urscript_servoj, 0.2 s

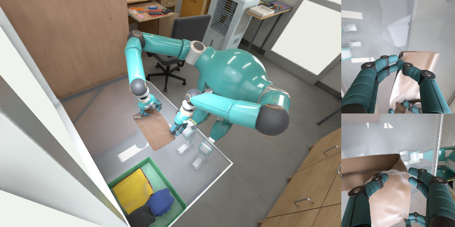R joints 115 69 -86 105 116 -89 -112, 430 -187 869, -35 2 -94, -92 17 34, 44, tips 0 -31 145, 12 30 147, -12 30 147. L joints 140 41 -104 119 -91 63 102, 430 -11 866, 27 -2 -96, 96 -8 27, 0, tips 0 5 142, 12 -8 145, -12 -7 145. Torso joints 381. Base. Camera 814 228 1574, -50 -38 -78, -71 69 12
servoj([2.0004, 1.2088, -1.4962, 1.8301, 2.0252, -1.5615, -1.9502]) # right
rq_move(166) # right
set_thumb([0.000, -0.031, 0.145]) # right
set_index([0.012, 0.030, 0.147]) # right
set_middle([-0.012, 0.030, 0.147]) # right
servoj([2.4503, 0.7114, -1.8091, 2.0687, -1.5861, 1.1079, 1.7769]) # left
rq_move(255) # left
set_thumb([0.000, 0.005, 0.142]) # left
set_index([0.012, -0.008, 0.145]) # left
set_middle([-0.012, -0.007, 0.145]) # left
set_torso([0.381])
set_base([0.000, 0.000, 0.0000])

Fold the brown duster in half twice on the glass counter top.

servoj([2.0013, 1.2341, -1.5049, 1.8383, 2.0254, -1.5604, -1.9694]) # right
set_middle([-0.012, 0.031, 0.147]) # right
set_thumb([0.000, -0.009, 0.134]) # left
set_index([0.012, 0.007, 0.138]) # left
set_middle([-0.012, 0.006, 0.139]) # left
set_base([0.000, 0.000, 0.0001])
